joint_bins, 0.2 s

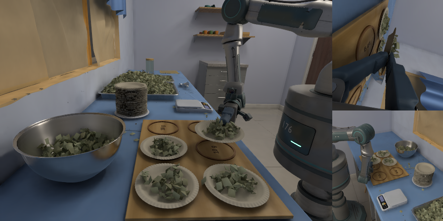R joints 51 70 124 -108 -80 77, 377 -57 91, 51 85 -9, 5 8 100, 2. Torso joints 221. Base. Camera 617 531 342, -6 -94 -33, -100 5 3

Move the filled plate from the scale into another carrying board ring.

128 128 128 128 128 128 1 128 128 128 128
